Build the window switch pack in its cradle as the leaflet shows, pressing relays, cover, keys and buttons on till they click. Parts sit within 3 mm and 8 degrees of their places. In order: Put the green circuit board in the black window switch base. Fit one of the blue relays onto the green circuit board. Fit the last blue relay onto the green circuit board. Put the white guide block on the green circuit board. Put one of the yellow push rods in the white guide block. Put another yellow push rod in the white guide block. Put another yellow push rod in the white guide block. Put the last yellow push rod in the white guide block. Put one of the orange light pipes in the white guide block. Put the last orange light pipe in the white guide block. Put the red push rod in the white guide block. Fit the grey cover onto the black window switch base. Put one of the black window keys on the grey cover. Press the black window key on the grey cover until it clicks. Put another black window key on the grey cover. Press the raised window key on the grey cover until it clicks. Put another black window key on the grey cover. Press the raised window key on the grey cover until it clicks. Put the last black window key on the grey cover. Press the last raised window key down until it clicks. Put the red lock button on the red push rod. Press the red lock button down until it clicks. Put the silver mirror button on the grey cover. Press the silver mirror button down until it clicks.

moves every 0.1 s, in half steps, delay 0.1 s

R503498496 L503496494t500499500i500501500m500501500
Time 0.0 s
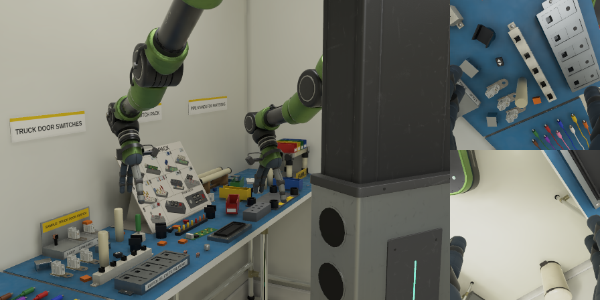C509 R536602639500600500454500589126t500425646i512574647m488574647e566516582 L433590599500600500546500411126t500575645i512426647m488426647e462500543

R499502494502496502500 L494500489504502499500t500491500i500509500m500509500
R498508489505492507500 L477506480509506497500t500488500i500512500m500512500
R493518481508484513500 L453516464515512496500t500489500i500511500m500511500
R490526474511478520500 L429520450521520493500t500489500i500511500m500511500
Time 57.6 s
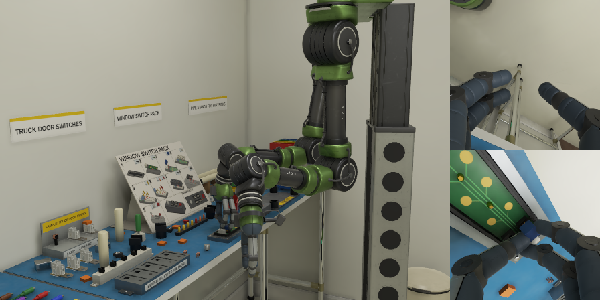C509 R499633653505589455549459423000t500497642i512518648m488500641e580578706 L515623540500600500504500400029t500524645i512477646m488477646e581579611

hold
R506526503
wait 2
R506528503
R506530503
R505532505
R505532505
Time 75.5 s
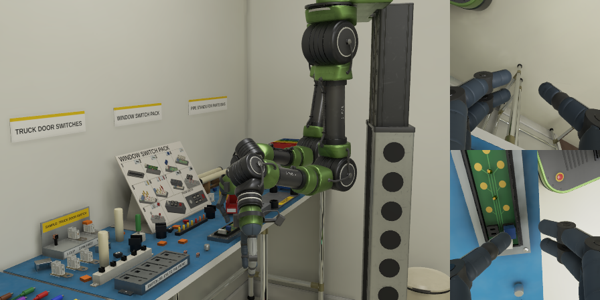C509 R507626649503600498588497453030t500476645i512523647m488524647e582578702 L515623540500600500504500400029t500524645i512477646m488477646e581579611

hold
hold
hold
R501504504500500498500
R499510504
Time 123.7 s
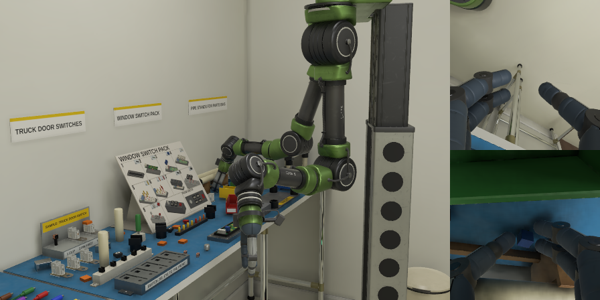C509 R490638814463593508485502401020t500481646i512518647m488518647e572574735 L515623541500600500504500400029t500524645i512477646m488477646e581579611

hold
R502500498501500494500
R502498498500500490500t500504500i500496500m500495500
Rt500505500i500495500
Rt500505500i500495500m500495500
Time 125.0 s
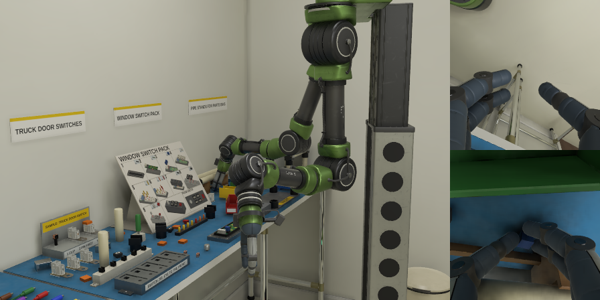C509 R490638814467594508485503401008t500485645i512506647m488513647e570574736 L515623541500600500504500400029t500524645i512477646m488477646e581579611

R502478498
R501458494i500498499
R500436476t500506498
R500424449
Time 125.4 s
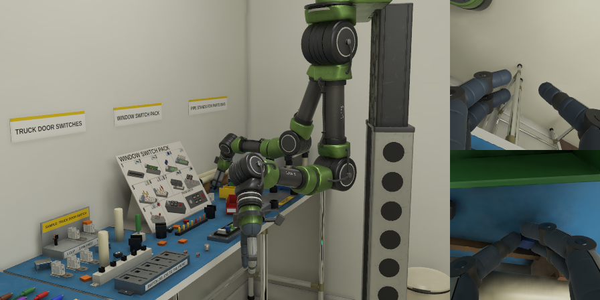C509 R490634813467594508485503401004t500487645i512504644m488513647e571574735 L515623541500600500504500400029t500524645i512477646m488477646e581579611

R501434419500496500500
R501454395498494500500
R500476380498492500500
R498490376498492500500
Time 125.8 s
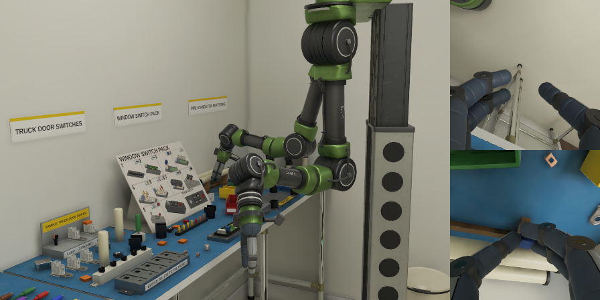C509 R490623801467594507486503401004t500487645i512503644m488513647e575577729 L515623541500600500504500400029t500524645i512477646m488477646e581579611

R498498376498494502500
R498500376498494502500
R499500374498494502500
R499500374498494502500
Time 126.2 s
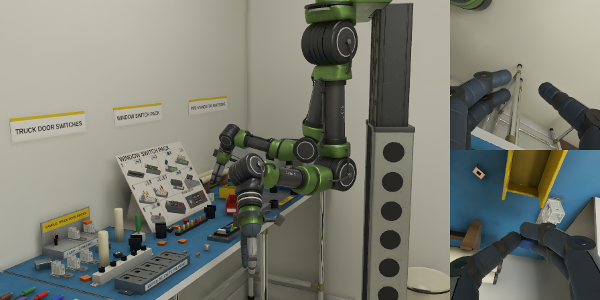C509 R489622779466594505490502401004t500487645i512503644m488513647e583579720 L515623541500600500504500400029t500524645i512477646m488477646e581579611

R499500374498492502500
R499500374
R499500374498494500500
R500500376496494499500
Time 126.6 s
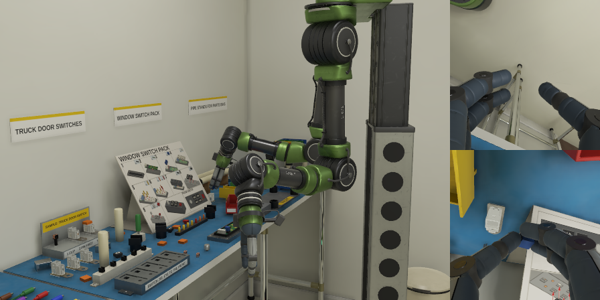C509 R489622756466594504494502400004t500487645i512503644m488513647e590580715 L515623541500600500504500400029t500524645i512477646m488477646e581579611

R500500376496492501500
R500500376496492501500
R499500374498492502500
R499498374498494500500
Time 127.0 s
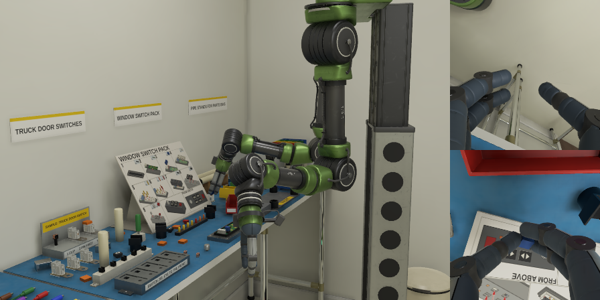C509 R488622733465594501498500400004t500487645i512503644m488513647e593580714 L515623541500600500504500400029t500524645i512477646m488477646e581579611

R499500374498494500500
R498500376498494500500
R498500376498492502500
R498500376496492501500
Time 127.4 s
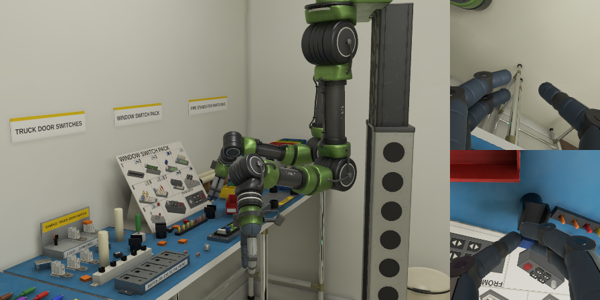C509 R488622711465594500502500400004t500487645i512503644m488513647e591580713 L515623540500600500504500400029t500524645i512477646m488477646e581579611

R498506376496492501500
R500518380496492501500
R501542399
R501562423
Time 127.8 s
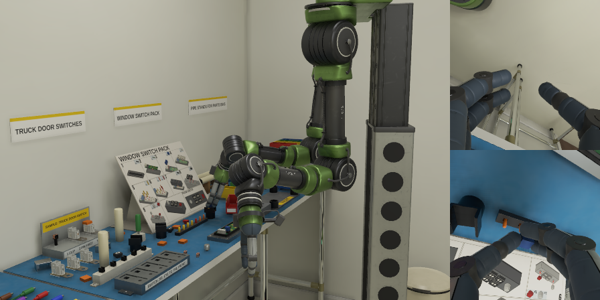C509 R487624688464593497506499400004t500487645i512503644m488513647e585579710 L515623540500600500504500400029t500524645i512477646m488477646e581579611

R501564456
R501552480
R501530494
R502514500
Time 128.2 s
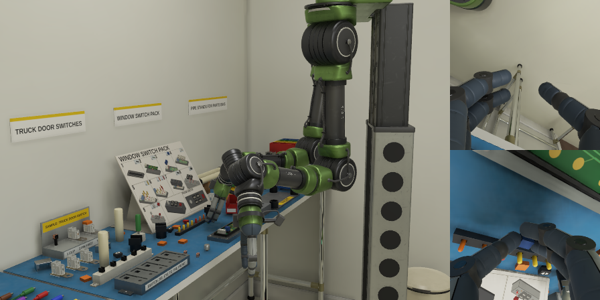C509 R487634678464593496507499400004t500487645i512503644m488513647e582579707 L515623540500600500504500400029t500524645i512477646m488477646e581579611

hold
hold
hold
hold
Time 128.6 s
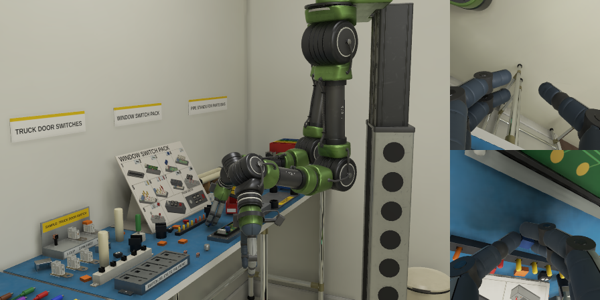C509 R487636678464593496507498400004t500487645i512503644m488513647e582578707 L515623540500600500504500400029t500524645i512477646m488477646e581579611

hold
hold
R504498503
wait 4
R500504500502498498500
R500508500502496498500
R500510500502496498500
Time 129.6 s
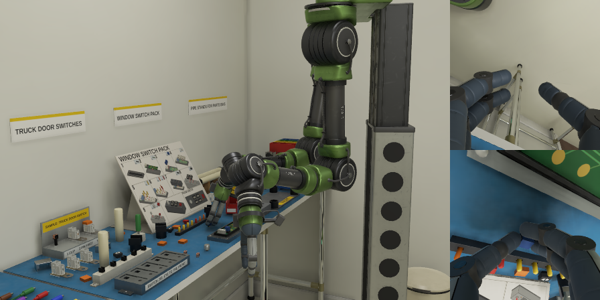C509 R487636678464593496508498400004t500487645i512503644m488513647e582579707 L515623540500600500504500400029t500524645i512477646m488477646e581579611

R502508502
hold
R504502503
hold
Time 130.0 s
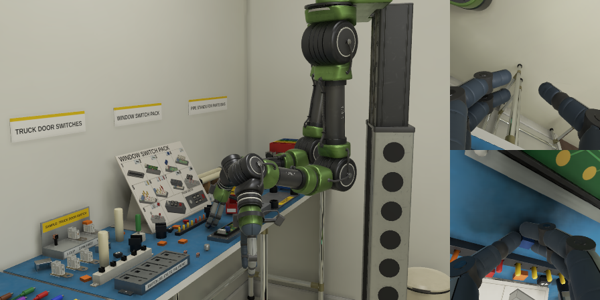C509 R487638678465594496509499400004t500487645i512503644m488513647e582578706 L515623540500600500504500400029t500524645i512477646m488477646e581579611

R502504502
R502498500
hold
hold
